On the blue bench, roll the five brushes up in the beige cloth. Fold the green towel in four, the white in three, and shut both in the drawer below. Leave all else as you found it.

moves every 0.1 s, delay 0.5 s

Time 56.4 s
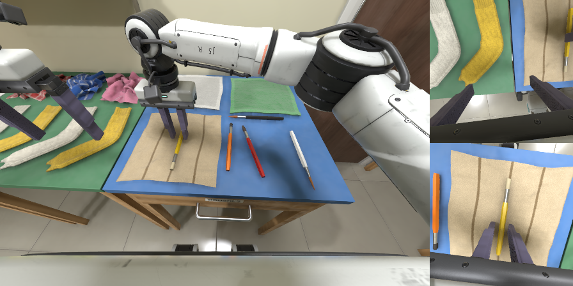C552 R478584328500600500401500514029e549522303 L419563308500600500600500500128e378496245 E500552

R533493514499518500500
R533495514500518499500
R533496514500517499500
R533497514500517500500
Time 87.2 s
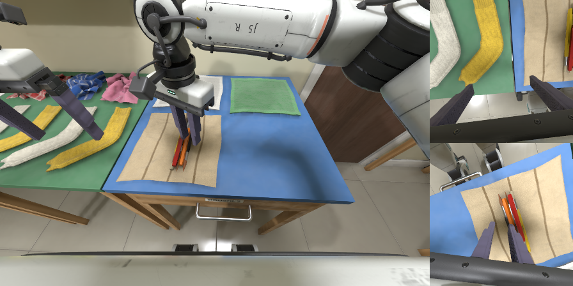C552 R489577316500600501418500557030e563515303 L419563308500600500600500500128e378496245 E500552

R509500489500518500500
R509501488500518500500
R510502487500518499503
R511503487499518499500
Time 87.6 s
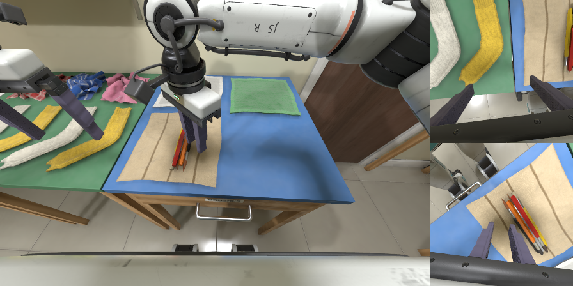C552 R493577310500600500436499576034e568514303 L419563308500600500600500500128e378496245 E500552

R510504486499517500500
R510505487500517500500
R509507487500517500500
R508509489500518500500e508496498
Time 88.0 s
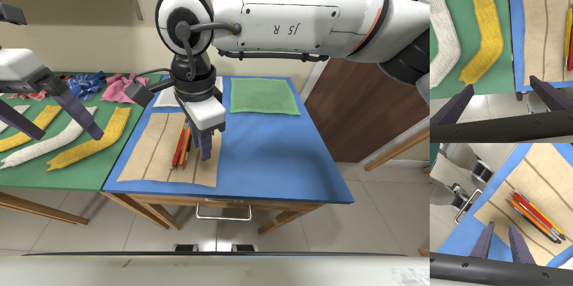C552 R497577305500600501459499591034e572512302 L419563308500600500600500500128e378496245 E500552

R507510491500517500500
R505514494500514500500
R503518496500510500500
R502519498499506500500
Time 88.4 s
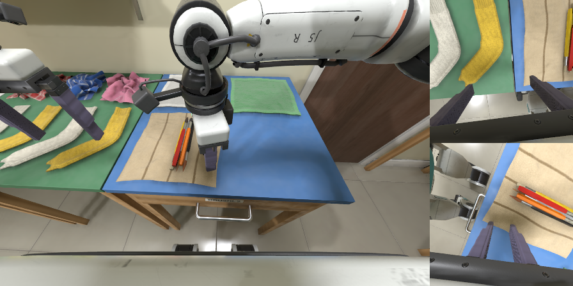C552 R502579299500600500484500599037e577512301 L419563308500600500600500500128e378496245 E500552

R501517499
R500510500500500500500
hold
R500500500
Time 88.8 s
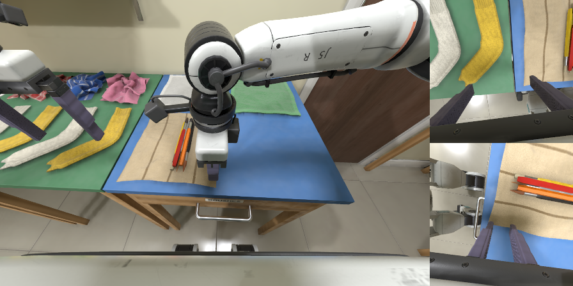C552 R504586296500600501505499600037e578512301 L419564308500600500600500500128e378496245 E500552

hold
hold
L499500500
L498499499500499500500
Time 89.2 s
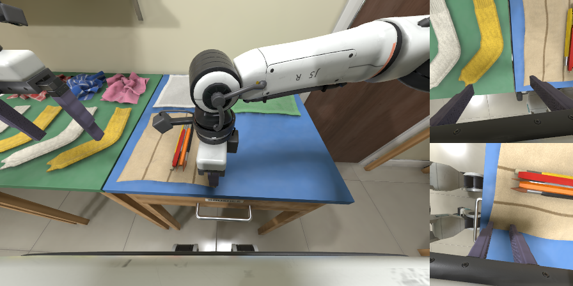C552 R504590296500600500507500600037e578515302 L419564308500600500600500500128e378496245 E500552

L496499499500497499500
L494498498501496498500
L492498498501495498500e496504490
L491498497501494498500e497503489
L490497496501493497500e495506488
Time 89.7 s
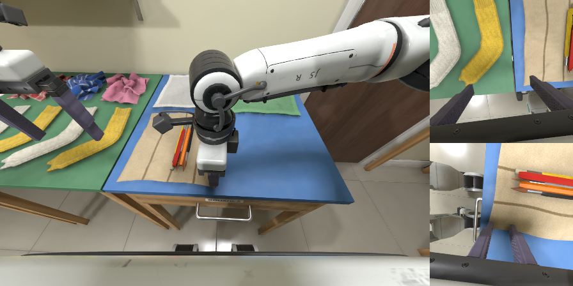C552 R504590296500600500507500600037e579515302 L419563308500600500600500501128e378496245 E500552

L489498495501492496500e493510487
L489498495501492496500e493511487
L490499495501491495500e493513487
L491500495500491494500e492516486
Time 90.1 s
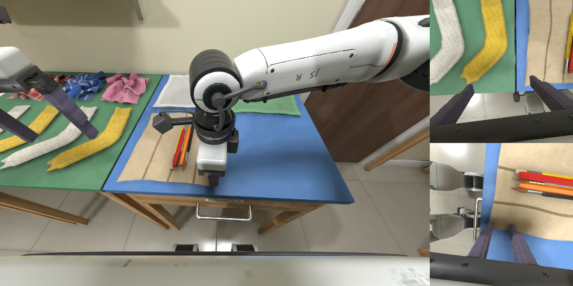C552 R504590296500600500507500600037e579515302 L416562307503600501600497508128e376498241 E500552

L493501494500491493500e492519487
L495502494500492493500e493519488
L498503495500492492500e493522490
L501504497499493491500e493525493
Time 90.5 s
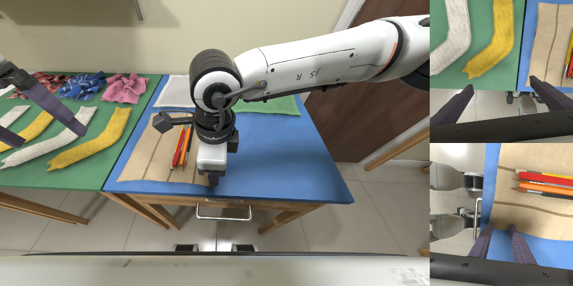C552 R504590296500600500507500600037e579515302 L411562304510599504597490520128e373503234 E500552

L504505498499494490500e494526497
L508505499499495490500e495526499
L512505500499496491500e496528504
L515505501498498491500e497527510
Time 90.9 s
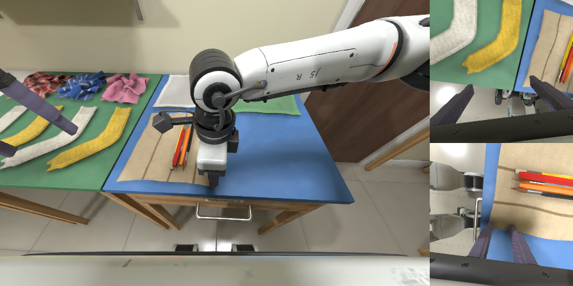C552 R504590296500600500507500600037e579515302 L409562302521598506592479533128e369512229 E500552

L518503503498500491500
L522502504498501492500e499526518
Re500501500 L524500505497502493500e502525523
L525500508497502494500e504520527
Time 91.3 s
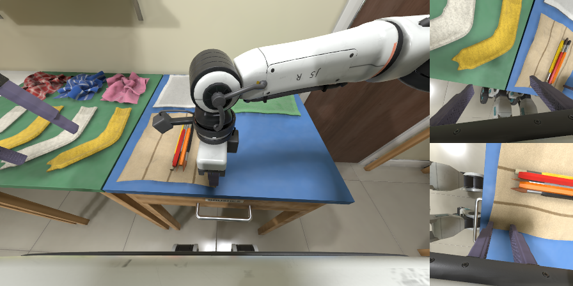C552 R504590296500600500507500600037e579515302 L412564302535594507585466540128e367524229 E500552

L523500511496501496500e505514528
L521501514495499498500e507508531
L519501516495498500500e508503531
L519501516495497502500e509500530
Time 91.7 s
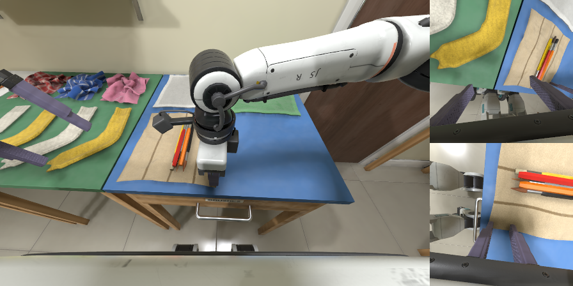C552 R504590296500600500507500600037e579515302 L422566304546589503581457541128e367535236 E500552

L518500516495497504500e510494530
L517498516496497506500e512491531
L515497515496497507500e512489528
L514496514497497508500e512484526
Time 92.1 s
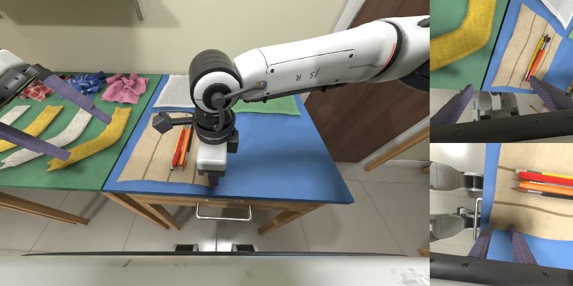C552 R504590296500600500507500600037e578515302 L431566309549587497579457544128e370539250 E500552

Re499501500 L511495513498496509500e512481522
L509494512499496510500e513479520
L506493512500496511500e513479518
L504493512501496511500e512478514
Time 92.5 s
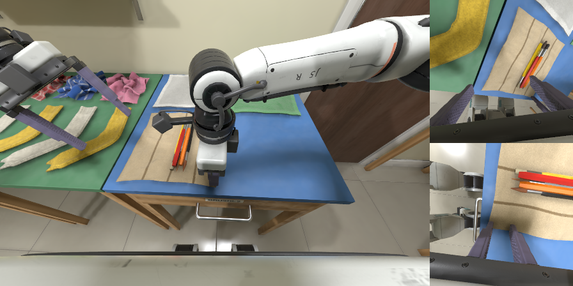C552 R504590296500600500507500600037e578515302 L438565316542591492580468551128e375536263 E500552

L502492511501495510500e512478512
L500491510502495510500e511478509
L499491509502495510500e510480507
L498492508502495509500e509482505
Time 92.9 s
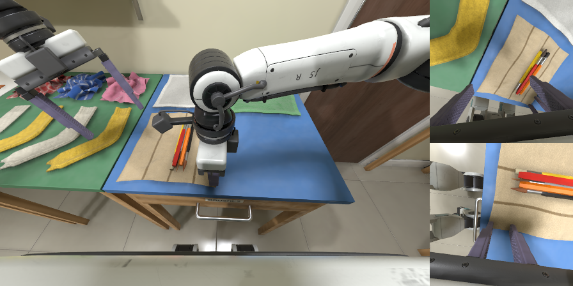C552 R504590296500600500507500600037e578515302 L442563322527596492581481556128e381527273 E500552

L497492507502496507500e508484504
L497492506502496506500e506487502
L497494505502497506500e506488502
L498496503501497505500e505490501
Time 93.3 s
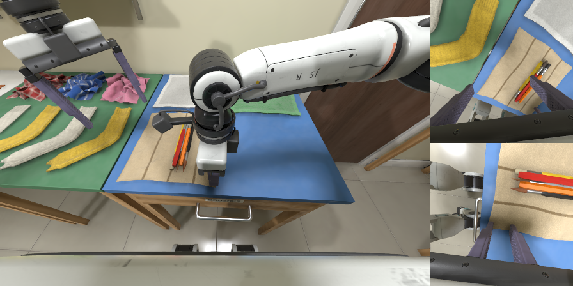C552 R504590296500600500507500600037e578515302 L443559326513599496578493562128e386518277 E500552

L499496502501498503500e503493500
hold
hold
L501500501500499500492
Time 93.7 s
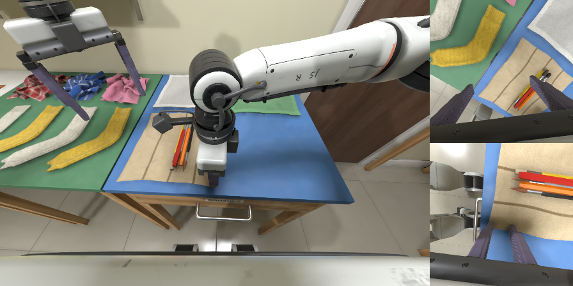C552 R504590296500600500507500600037e579515302 L441556329503600499575499566128e389512279 E500552

L509501505500497500500
L520502509500495500478
L531504513500492500500
L537506516500489500485
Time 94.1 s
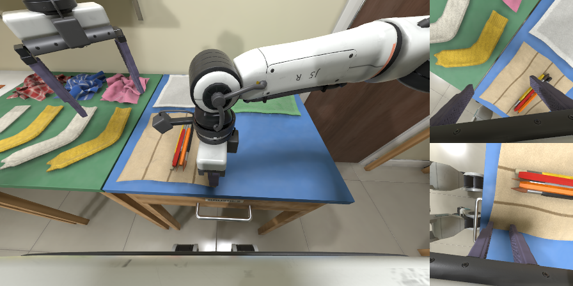C552 R504590296500600500507500600037e579515302 L441555329500600500574500567128e390510279 E500552

L540508517500487500500
L541509517501487500485e532495519
L541511516501487500500e532496517
L540512515501487499484
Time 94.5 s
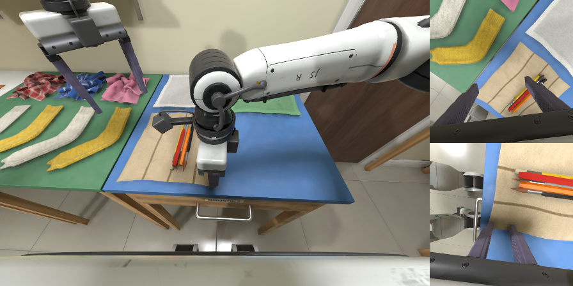C552 R504590296500600500507500600037e579515302 L449556333500600500568500573106e396509284 E500552

L540514514500488499500
L540515514500488499491
L540516513501487500500
L539517512501487500494
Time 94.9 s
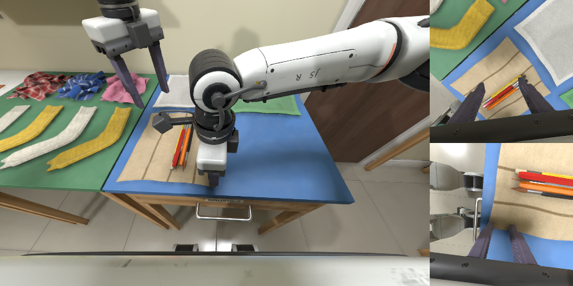C552 R504590296500600500507500600037e578515302 L466560340499600500553501585076e411507293 E500552

L539518511501488499500
L538520511501489499494e537507507
L536524509501489500500
L533527508501489500497
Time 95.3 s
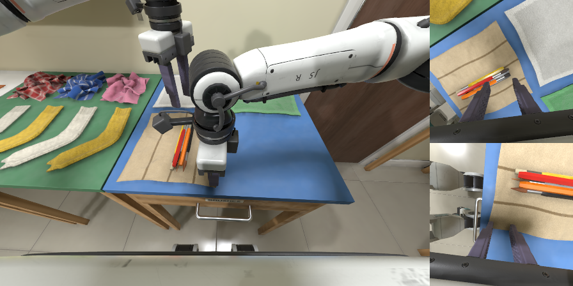C552 R504590296500600500507500600037e578515302 L484566346500600499535501594051e426509300 E500552

L526530506500491500500
L517530504500494499500
L509526502501497499500
L502519501
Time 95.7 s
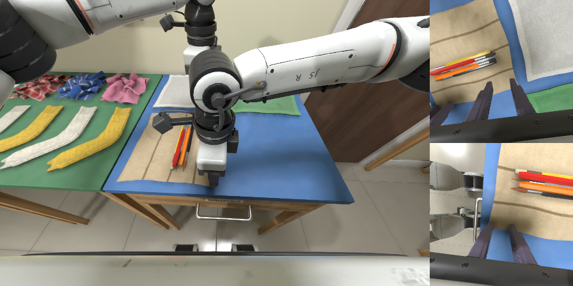C552 R504590296500600500507500600037e578515302 L500575351500600500518500598039e443513303 E500552

L500510500
L500503500500500500500
L500500500
hold
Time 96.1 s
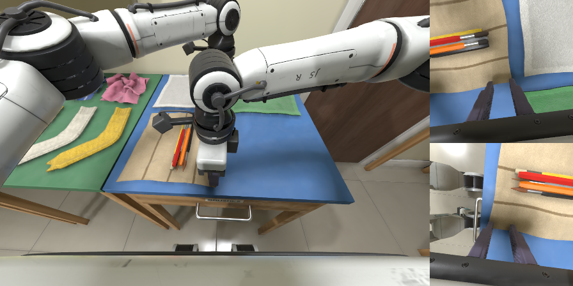C552 R504590296500600500507500600037e578515302 L509588352500600500508500600036e451520304 E500552

hold
R500503500 L500502500
R500505500 L500504500
R500505500
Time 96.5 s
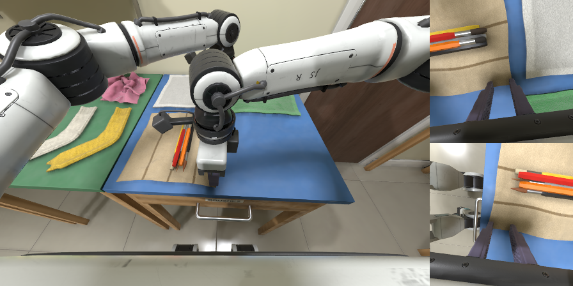C552 R504590296500600500507500600037e579515302 L509590352500600500508500600036e451522304 E500552

L500501500
L500501500
R500501500500500500497 L500502500
L500502500
L500502500
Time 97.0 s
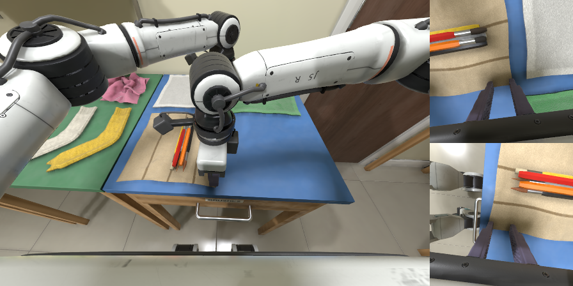C552 R504592296500600500507500600037e578516302 L509591352500600500508500600036e451522304 E500552

R500502500500500500496 L500502500
R500502500500500500495 L500502500500500500492
R500502501 L500502499
R501502502500500500495 L500503498500500500490
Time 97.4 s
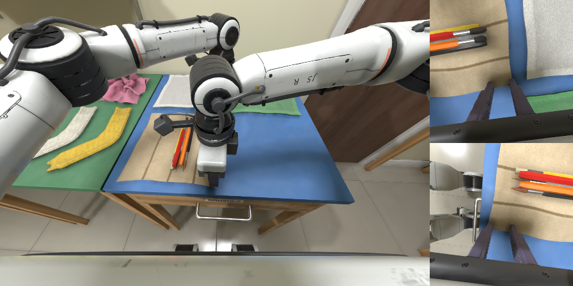C552 R504592296500600500507500600037e578516302 L509592352500600500508500600036e451523304 E500552

R501502503 L500503497
R501502503500500500494 L499503497
R500502503 L499503498500500500492
R500502503500500499495 L499502497500500500490
